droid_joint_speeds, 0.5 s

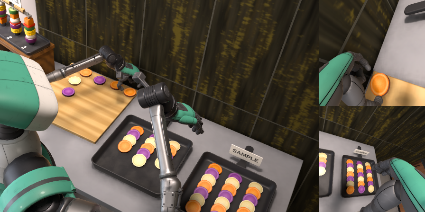R joints 102 52 -61 117 -103 103 -120, 436 -155 396, 0 0 -100, 100 0 0, 96, tips 15 -12 123, 21 106 124, 4 106 125, -13 107 122, -28 104 102. L joints 42 40 -20 65 49 -61 -14, 623 405 47, 1 5 -100, -98 18 0, 41, tips 15 -8 117, 15 -85 118, 6 -43 74, -10 -40 66, -21 -39 60. Torso joints 319. Base. Camera -120 -788 1278, 44 58 -68, 85 -52 10

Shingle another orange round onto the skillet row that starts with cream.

[0.00, 0.00, 0.00, 0.00, 0.00, 0.00, 0.00, 0.00, 0.000, 0.000, 0.000, 0.000, 0.000, 0.000, 0.000, 0.000, 0.000, 0.000, 0.000, 0.000, 0.000, 0.000, 0.000, -0.04, -0.06, -0.02, -0.12, -0.01, 0.14, -0.06, 0.70, 0.002, -0.020, -0.013, 0.000, 0.012, -0.008, 0.000, 0.000, 0.000, 0.000, 0.000, 0.000, 0.000, 0.000, 0.000, 0.000, 0.000, 0.000, 0.000]
